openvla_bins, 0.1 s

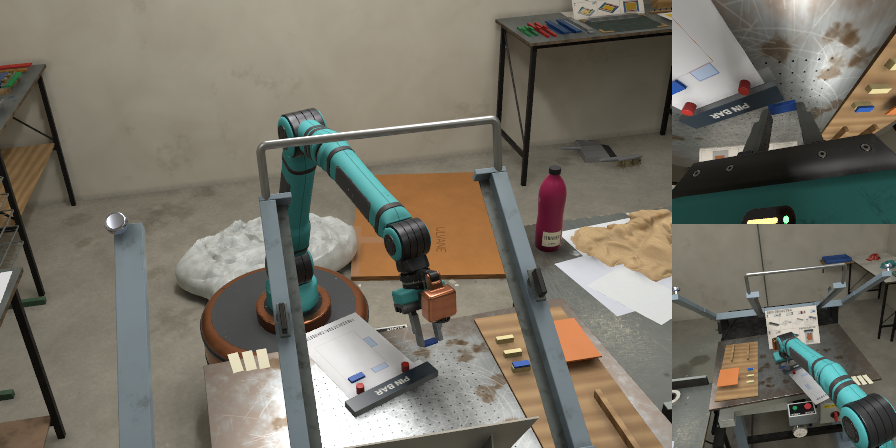R 205 250 1587, 23 97 10, 91 -25 32, 35. Base. Camera 1090, -6 -87 -49

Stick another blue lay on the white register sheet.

112 135 131 128 124 125 57 128 128 128
